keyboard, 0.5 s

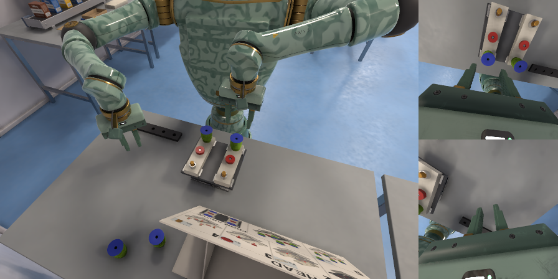R -239 479 400, -1 100 -1, -89 -1 -45, 24. L 75 441 449, -1 100 0, -93 -1 36, 52. Base. Camera 655, -2 76 65, 100 3 0

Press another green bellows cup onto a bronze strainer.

L> r1 s1 B 31 -20 8.7
